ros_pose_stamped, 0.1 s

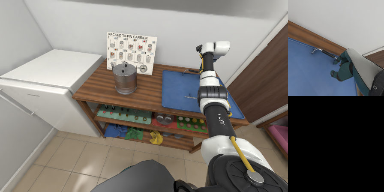R 527 -726 125, 0 0 -100, 64 -77 0, 14, tips 15 27 124, 15 67 126, 6 44 75, -10 40 66, -21 39 60. Base. Head -25 40. Camera 135 -41 508, 60 -32 -73, -42 -91 6
pose: {position: {x: 0.5275, y: -0.7263, z: 0.1255}, orientation: {x: 0.941, y: 0.339, z: 0.001, w: 0.000}}
gripper: {position: 0.0137}
thumb: {thumb_x: 0.0147, thumb_y: 0.0266, thumb_z: 0.1245}
index: {index_x: 0.0150, index_y: 0.0669, index_z: 0.1257}
middle: {middle_x: 0.0063, middle_y: 0.0436, middle_z: 0.0746}
ring: {ring_x: -0.0100, ring_y: 0.0402, ring_z: 0.0659}
little: {little_x: -0.0212, little_y: 0.0391, little_z: 0.0601}
base: {forward: 0.0000, left: 0.0000, turn_left: 0.000}
head: {pan: -0.439, tilt: 0.699}

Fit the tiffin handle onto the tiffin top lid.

pose: {position: {x: 0.5286, y: -0.7273, z: 0.1239}, orientation: {x: 0.941, y: 0.339, z: 0.000, w: 0.000}}
gripper: {position: 0.0138}
thumb: {thumb_x: 0.0144, thumb_y: 0.0264, thumb_z: 0.1247}
index: {index_x: 0.0147, index_y: 0.0672, index_z: 0.1257}
middle: {middle_x: 0.0063, middle_y: 0.0436, middle_z: 0.0747}
ring: {ring_x: -0.0100, ring_y: 0.0403, ring_z: 0.0657}
little: {little_x: -0.0211, little_y: 0.0399, little_z: 0.0595}
base: {forward: -0.0035, left: -0.0395, turn_left: 0.045}
